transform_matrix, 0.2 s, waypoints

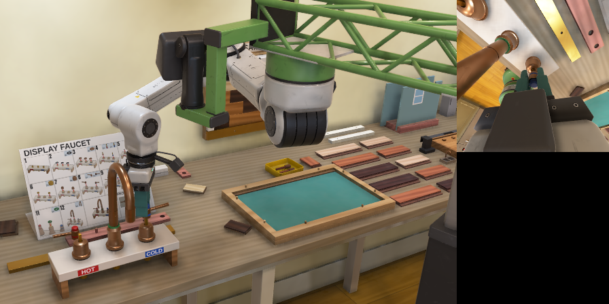R 649 159 951, 0 1 -100, 64 -77 -1, 20. Base. Camera -320 948 1670, 60 -68 -41, -74 -67 3
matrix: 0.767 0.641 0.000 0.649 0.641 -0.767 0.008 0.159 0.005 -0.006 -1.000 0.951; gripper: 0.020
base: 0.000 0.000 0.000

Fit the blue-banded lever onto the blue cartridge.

matrix: 0.767 0.641 0.000 0.649 0.641 -0.767 0.007 0.159 0.004 -0.005 -1.000 0.947; gripper: 0.000
